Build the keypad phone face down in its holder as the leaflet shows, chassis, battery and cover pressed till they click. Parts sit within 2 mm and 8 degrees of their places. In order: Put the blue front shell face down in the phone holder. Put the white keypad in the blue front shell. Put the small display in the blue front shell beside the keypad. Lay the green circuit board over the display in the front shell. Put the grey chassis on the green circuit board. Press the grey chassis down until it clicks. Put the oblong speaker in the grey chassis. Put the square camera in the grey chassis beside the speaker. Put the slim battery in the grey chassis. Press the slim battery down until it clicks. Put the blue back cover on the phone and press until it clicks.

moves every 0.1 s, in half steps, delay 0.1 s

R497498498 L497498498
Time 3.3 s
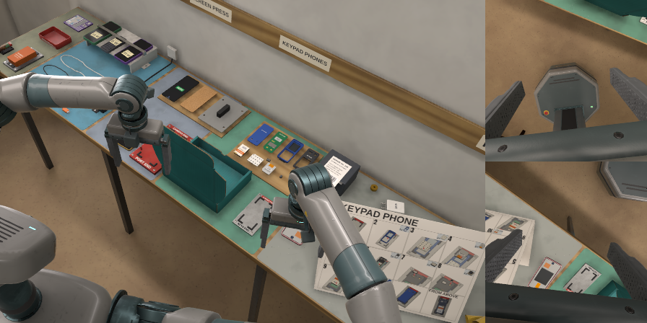C550 R542743384500600500401500516128e566690304 L443743443500600500599500484128e359687444

R497492498 L497492498
R497478498e501482503 L497478498e504484500
R499460497e501464503 L498462499e504466500
R499450497e501452503 L497452498e503452502
R498456496e502456504 L498456496e503456502
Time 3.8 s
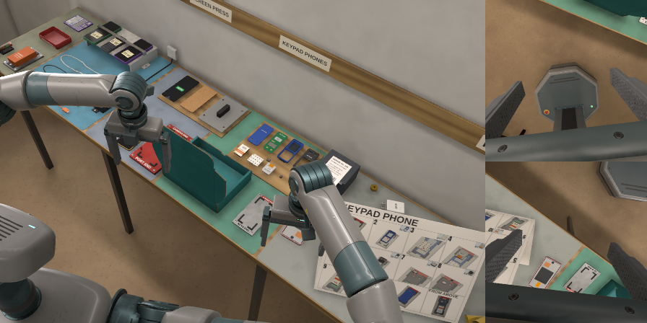C550 R541741384500600500401500516128e566687304 L443741443499600500599501484128e359685444

R497472498 L497472498
hold
hold
hold
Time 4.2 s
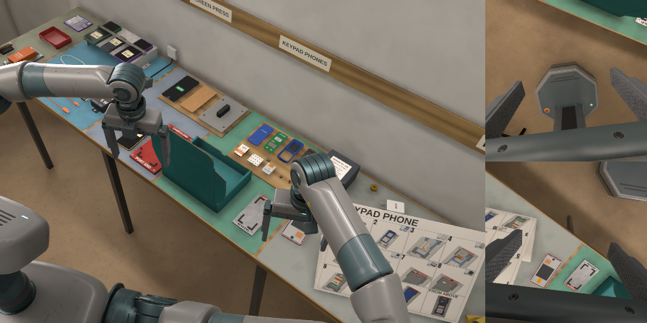C550 R541735384500600500401500516128e567681304 L443735443500600500599500484128e359679444

L498496496
hold
hold
B503502500
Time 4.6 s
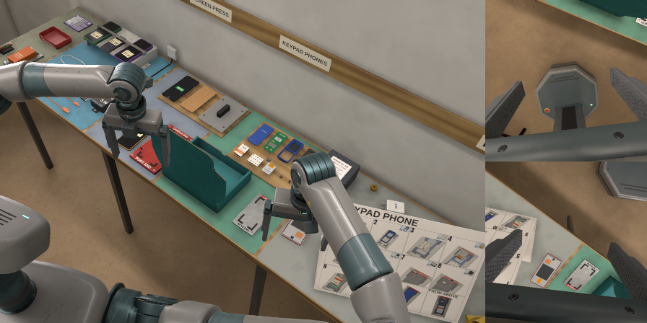C550 R542735384500600500401500516128e566681304 L443734443500600500599500484128e359679444

B509505500
B518510500
B526514500
B533519500
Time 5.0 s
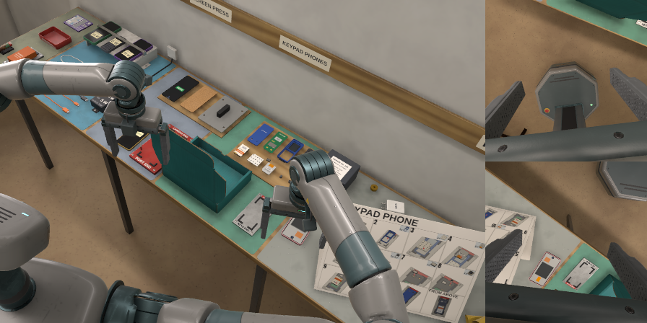C550 R541735387500600500401500516128e565681308 L442734445499600501599501484128e357679447

B540522500
B546526500
B551528500
B555531500
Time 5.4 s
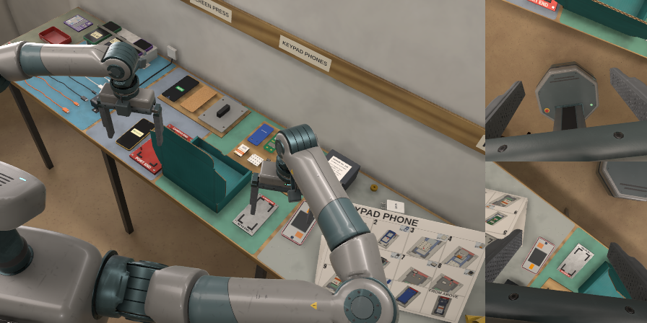C550 R535735402500600500401500516128e559681325 L436735461500600500599500484128e351679465

B559532500
B561534500
B562535501
B562535501
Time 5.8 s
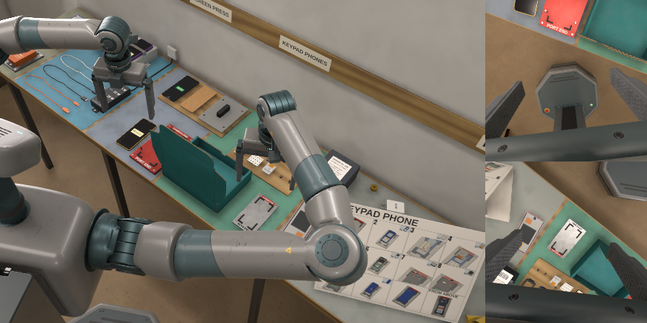C550 R525735431500600500401500516128e549681351 L426734490500600500599500484128e342679491

B561534500
B559533500
B556531500
B552529500
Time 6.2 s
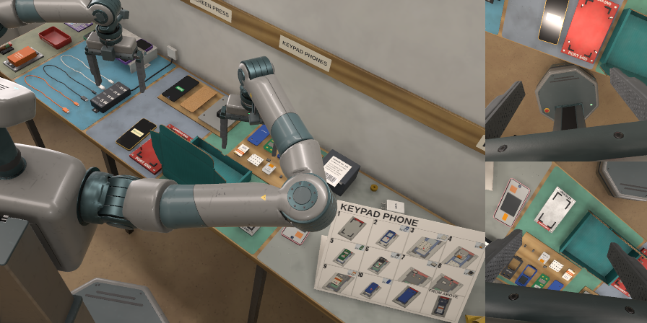C550 R514735459500600500401500516128e539681378 L416735517500600500599500484128e331679518

B547526500
B541523500
B534519500
B527515500
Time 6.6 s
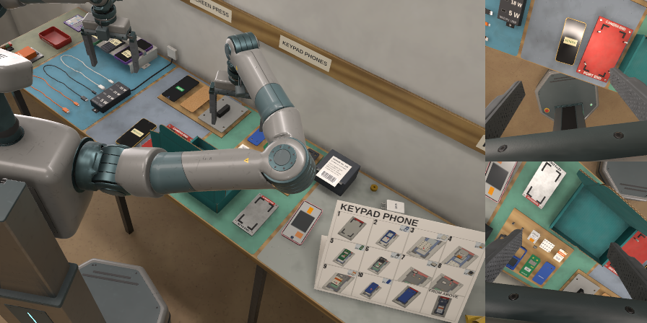C550 R506735481500600500401500516128e531681400 L408735539500600500599500484128e323679540

B519510500
B511506500
hold
hold
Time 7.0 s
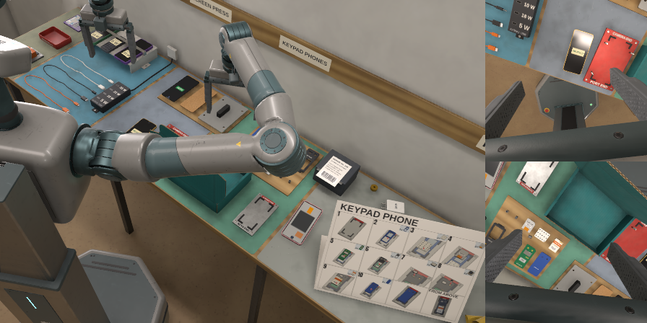C550 R503735490500600500401500516128e528681409 L404735548500600500599500484128e320679549

hold
hold
hold
hold
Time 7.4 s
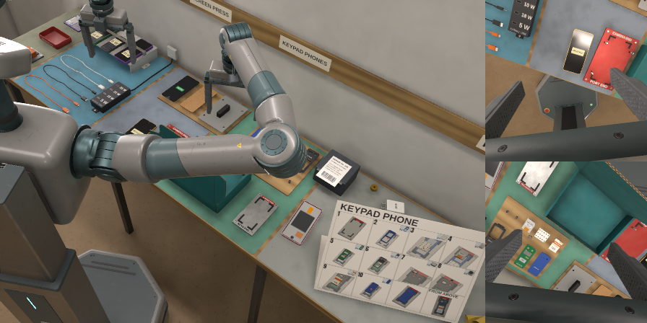C550 R503735489500600500401500516128e528681409 L404734548499600500599501484128e320679549

hold
hold
hold
hold
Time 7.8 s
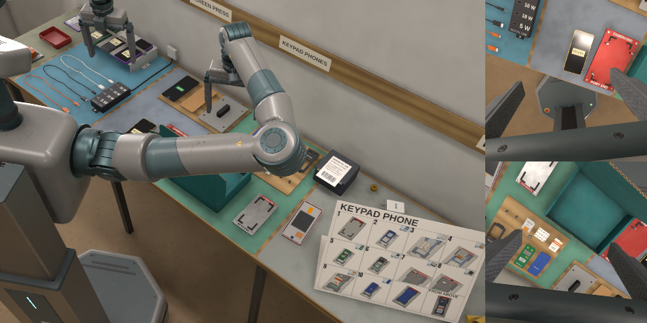C550 R503735490500600500401500516128e528681410 L404735548500600500599500484128e320679549

hold
R509510505500502500460
R522524513500506500460
R548552528500514500460
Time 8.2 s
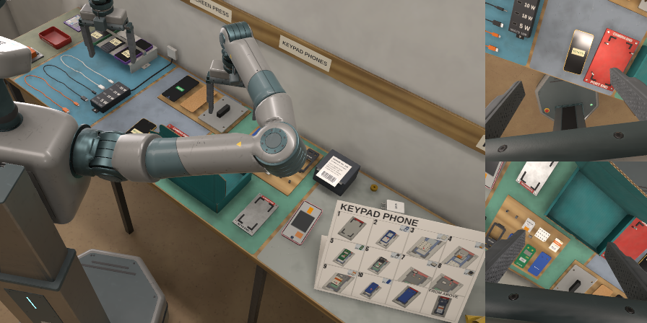C550 R504736490500600500401500516104e528681410 L404734548500600500599500484128e320679549

R570576543500520500468
R587594553501524498500
R592604556501524498500
R593606554501524498500
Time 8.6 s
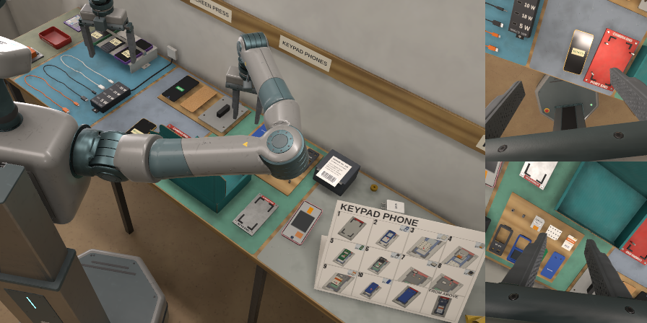C550 R516749498499600499404499527057e531688414 L404734548500600500599500484128e320679549

R592604553501524498500e516542544
R587600550501522498500e509516549
R581594547502522497500e504496553
R577590547502520497500
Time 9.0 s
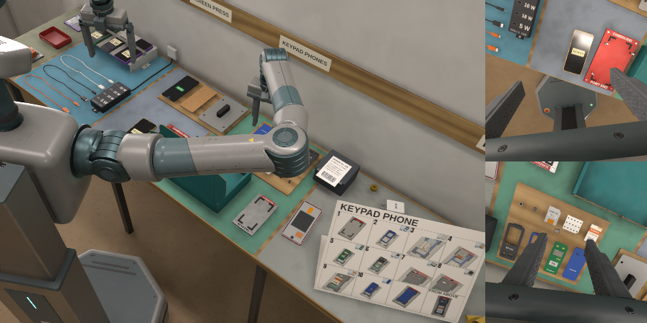C550 R530765506499600499408499539057e534696422 L404734548500600500599500484128e320679549

R573588545502520497500
R573590545504518498500
R572592544504518498500
R570596543503518499500e490484601
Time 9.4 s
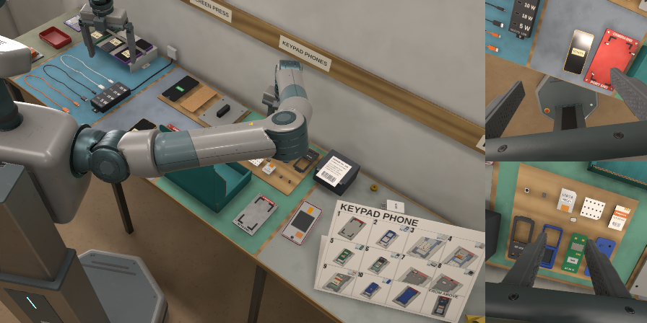C550 R545783515499600499414500551057e534694432 L404734548500600500599500484128e320679549

R565598543501518498500e485486614
R560598540502516497500e486506608
R545588531504512498500e492528586
R528568519e496532558
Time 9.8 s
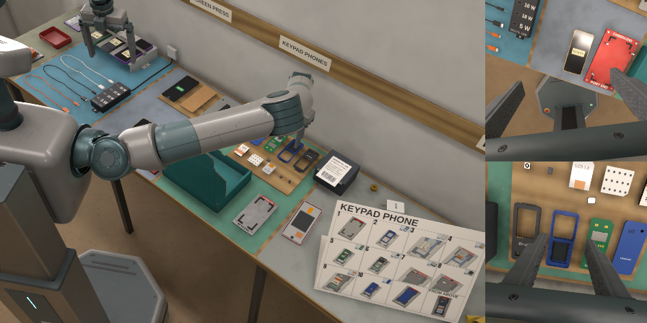C550 R556801522500600499420500560057e532693449 L404735548500600500599500484128e320679549

R513540510503504499500e497522533
R502516504
hold
hold
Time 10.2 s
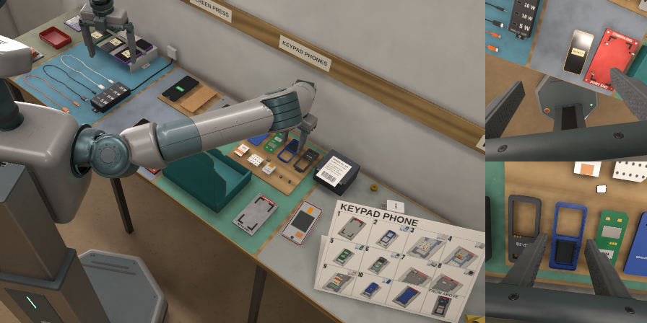C550 R559808524500600500421500562057e532697456 L404734548500600500599501484128e320679549

hold
hold
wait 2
R495494497
hold
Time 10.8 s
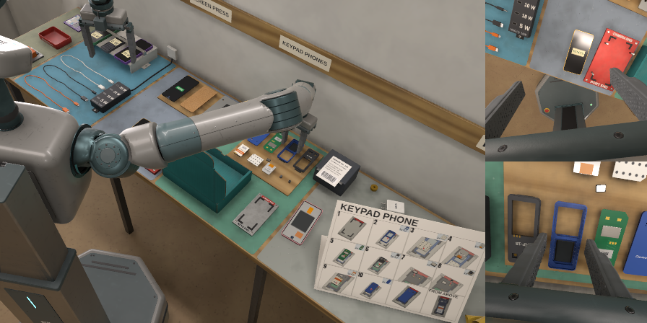C550 R559808524500600500421500562057e532697456 L404734548500600500599500484128e320679549

R495494497
hold
hold
R499510497
R499524497
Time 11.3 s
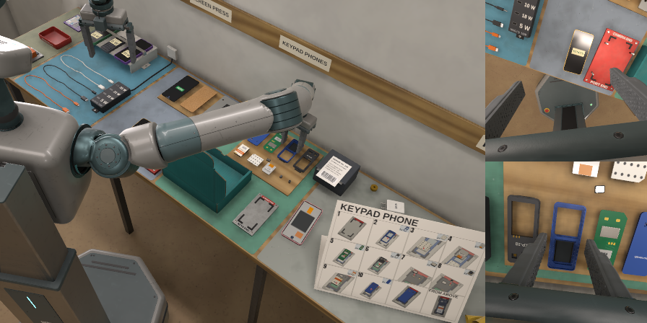C550 R559808524500600500421500562057e532696455 L404734548500600500599500484128e320679549

R499532497
R498528499
R498516499
R498504499
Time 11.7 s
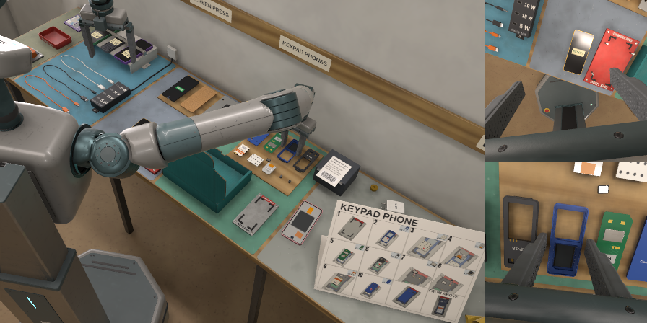C550 R559813524500600500421500562057e532699457 L404734548500600500599500484128e320679549

hold
hold
R498496496501500498489
hold
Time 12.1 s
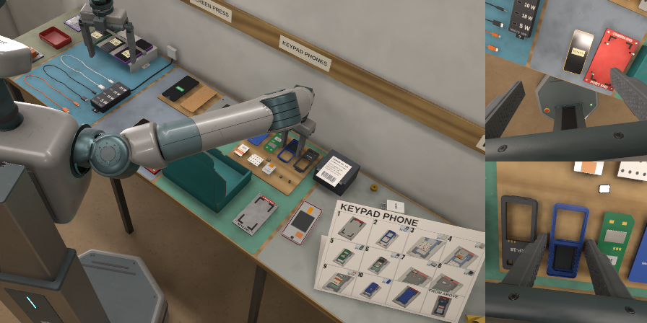C550 R559814524500600500421500562057e532699458 L404734548500600500599500484128e320679549

hold
hold
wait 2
R495486493
R489472482
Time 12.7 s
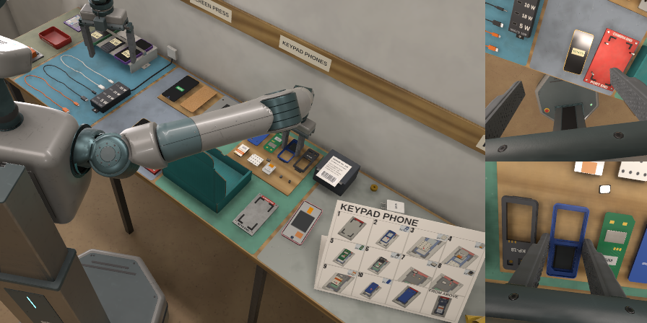C550 R559814524500600500421500562048e532699457 L404734548500600500599500484128e320679549

R479462460e510492446
R469460438e515498414
R463468428
R463476428
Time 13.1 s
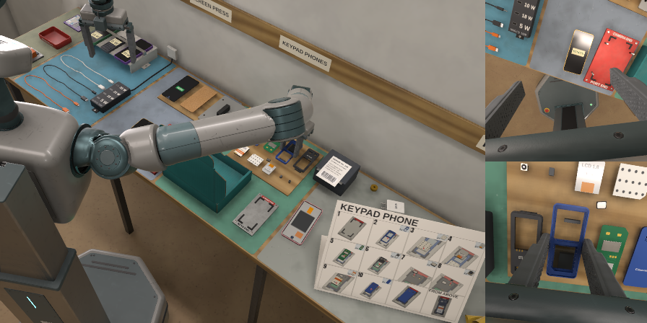C550 R556808517501600500421500562048e533697448 L404734548500600500599500484128e320679549

R465484436e506512425
R466488439e501496443
R465488436e493462461
R461488427e484428472
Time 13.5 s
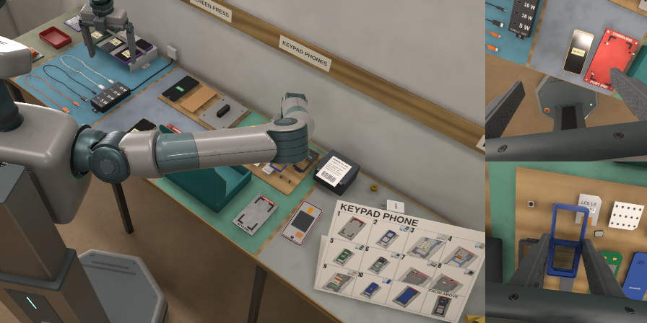C550 R550806506500600501421500562048e535699432 L404735548500600500599500484128e320679549

R459488416e479420476
R453492401e475420472
R448496391e472422465
R443500384499502502500e469424466
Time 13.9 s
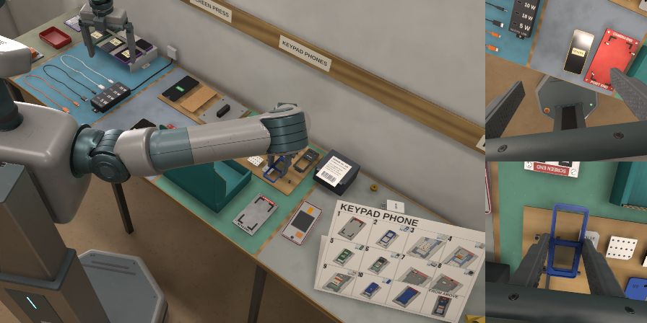C550 R543805492501600501421500561048e532685427 L404734548500600500599500484128e320679549

R440504380
R440508380
R441512383
R445518392
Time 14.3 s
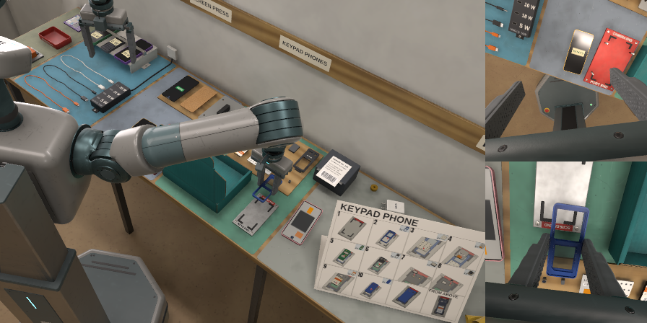C550 R534806472500600501422500562048e526672421 L404734548500600500599500484128e320679549

R451526405
R464528431
R477528456
R487518479e507510511
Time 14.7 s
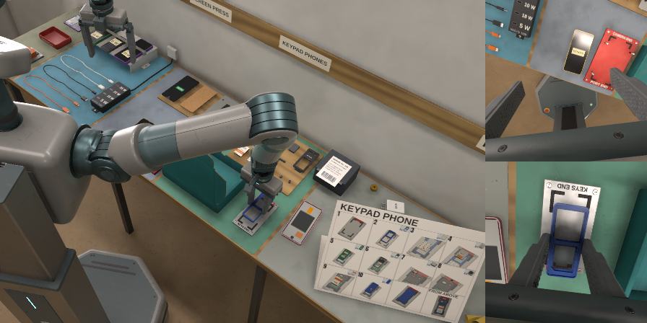C550 R527810457500600501422500562048e523666418 L404734548500600500599500484128e320679549

Re506508510
hold
R497498501
hold
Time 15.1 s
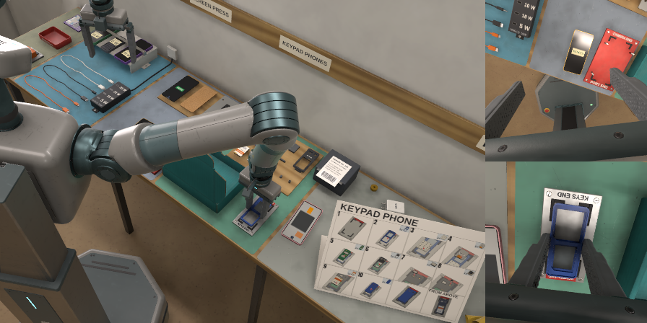C550 R526812455500600500422500562048e523667419 L404735548500600500599500484128e320679549

hold
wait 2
R500500500
hold
hold
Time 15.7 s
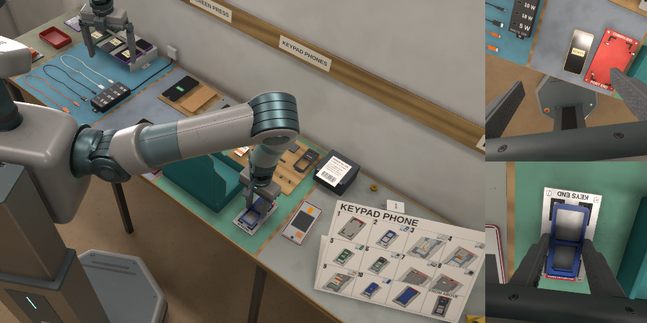C550 R526812455500600500422500562048e523667419 L404734548500600500599500484128e320679549

hold
R497502498
R497506498
R497510498500498500500
R498512499
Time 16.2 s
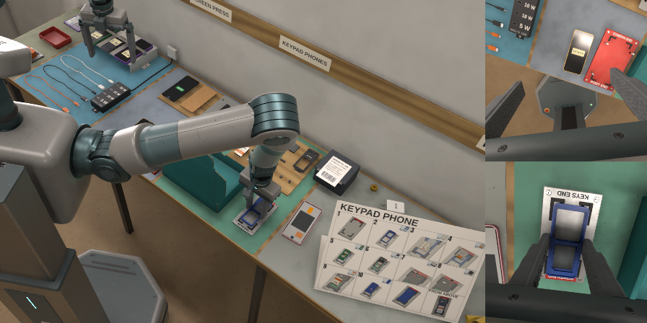C550 R526813455500600500422500562048e524668420 L404734548500600500599500484128e320679549

hold
hold
hold
hold
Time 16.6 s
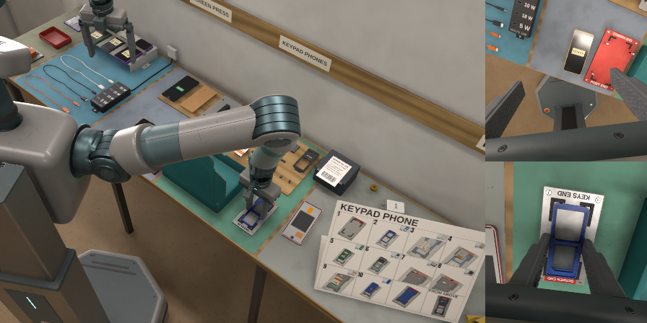C550 R526815455500600500421500562048e525670420 L404734548500600500599500484128e320679549

R498498499
R497494498
R497498498
R497502498
hold
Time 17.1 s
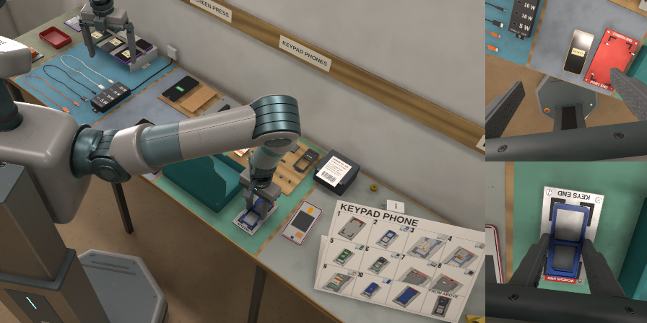C550 R526814455500600500421500561048e524669420 L404735548499600500599501484128e320679549

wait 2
R498498499
R497494501
R497498501
R496502500
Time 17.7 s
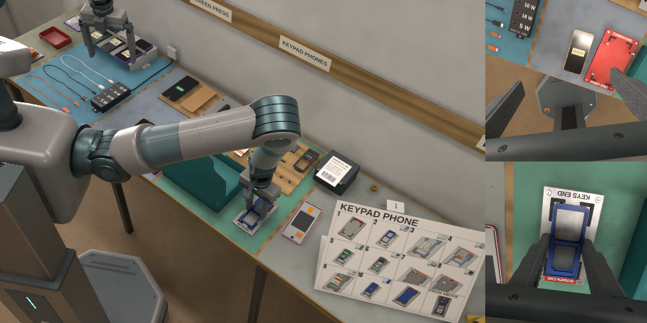C550 R526815455500600500421500562048e525670420 L404734548500600500599500484128e320679549

hold
hold
hold
hold
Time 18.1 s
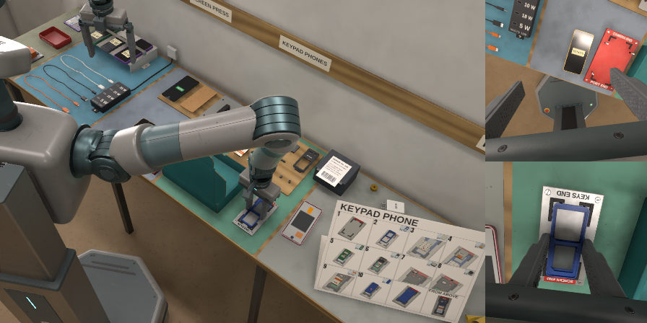C550 R526815455500600500421500562048e525670420 L404734548500600500599500484128e320679549

hold
hold
hold
R497498498
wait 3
R497498498500500500507
hold
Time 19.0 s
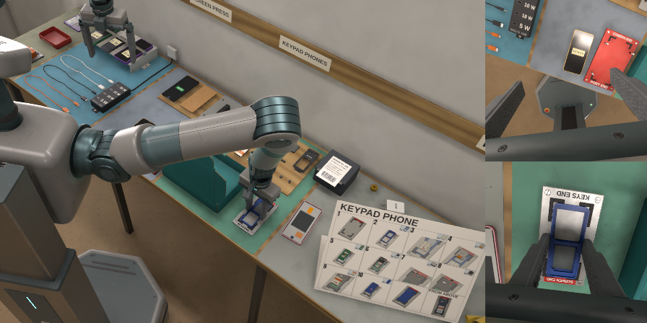C550 R526815455500600500421500562048e525670420 L404734548500600500599500484128e320679549

hold
hold
R497490498
R498478499
R498474499
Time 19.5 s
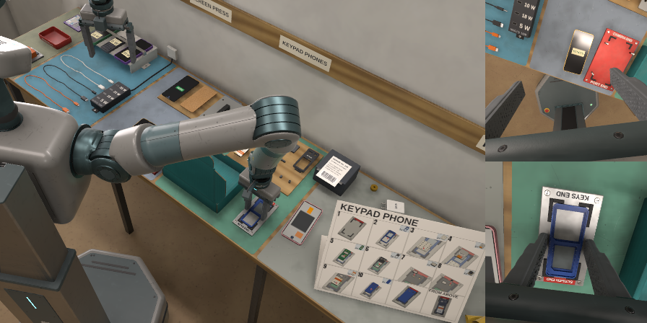C550 R526815455500600500421500562055e525670420 L404734548500600500599500484128e320679549

R498480499
hold
hold
hold
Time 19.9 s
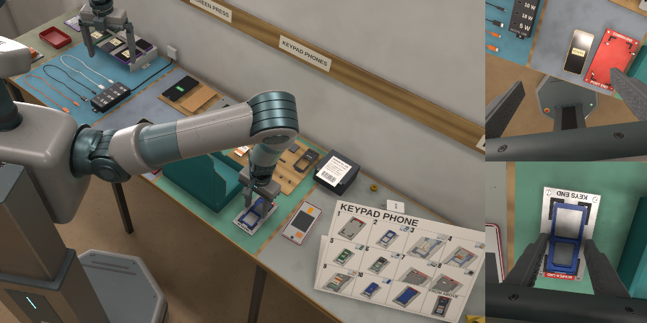C550 R526812455500600500421500562055e523667419 L404734548500600500599500484128e320679549

hold
hold
R497484505501510498494
R499468518501522498500
R504452544500546500500
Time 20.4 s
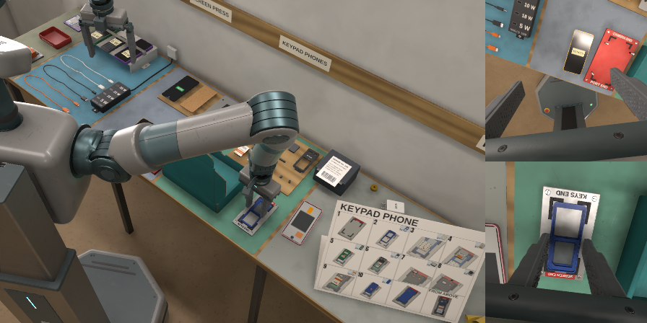C550 R526811456500600500422500563049e523667419 L404734548500600500599500484128e320679549

R508446570500568500500
R513450589500584500500e500494528
R516458597500588500500e505502542
R518468612502596501500e510510559
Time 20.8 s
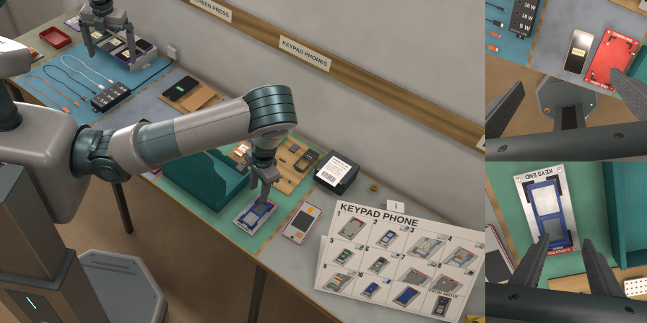C550 R527802468501600500454500589049e521663421 L404734548500600500599500484128e320679549

R516474625502602501500e512518574
R511484624502598501500e513520586
R503494615502588501500
R495508604503576499500
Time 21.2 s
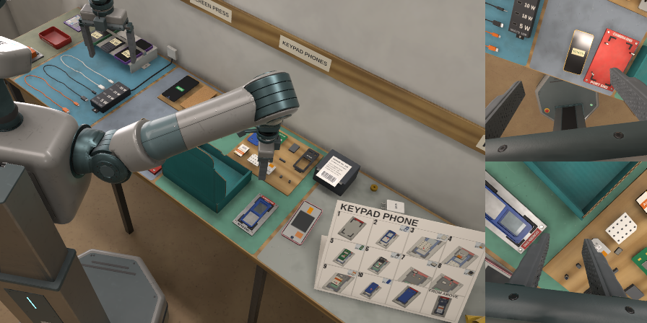C550 R530799486500600499504501600049e523665433 L404734548499600500599501484128e320679549

R488520597501570498500
R479532587501562498500
R476540577503554499500
R478540554503538499500
